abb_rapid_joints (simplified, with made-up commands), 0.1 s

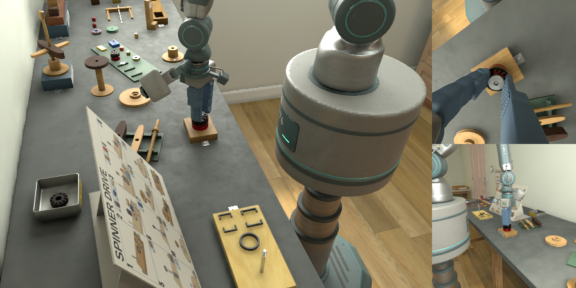R joints 15 38 135 3 8 25, 387 -92 67, -1 1 -100, 67 74 0, 27. Torso joints 260. Base. Camera 501 797 704, -14 -76 -64, -99 17 2
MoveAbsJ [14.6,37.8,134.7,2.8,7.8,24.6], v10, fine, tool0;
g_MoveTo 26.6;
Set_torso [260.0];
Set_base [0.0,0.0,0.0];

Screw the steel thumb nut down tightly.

MoveAbsJ [14.5,38.0,134.2,-0.1,8.4,30.6], v150, fine, tool0;
g_MoveTo 0.0;
